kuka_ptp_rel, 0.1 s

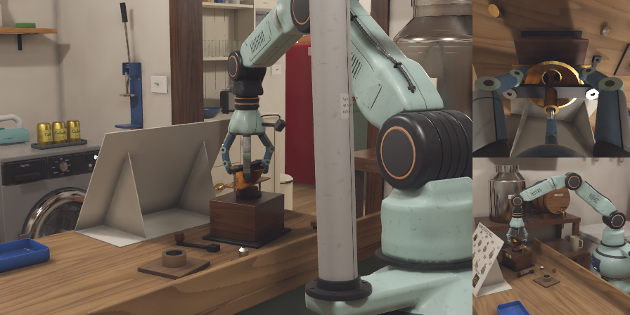R joints 1 41 70 0 64 -93, 612 -16 164, 0 0 -100, -3 100 0, 76, tips 0 -48 146, 39 23 146, -39 23 146. Torso joints 312. Base. Camera -760 713 457, 88 -45 -17, -45 -89 -1

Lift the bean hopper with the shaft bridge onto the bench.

PTP_REL {A1 -0.03, A2 -0.46, A3 0.03, A4 0.00, A5 0.41, A6 0.03}
GRIP(61.6)
SET_thumb({thumb_x 0.0, thumb_y -1.9, thumb_z 0.6})
SET_middle({middle_x -1.6, middle_y 1.4, middle_z 0.3})
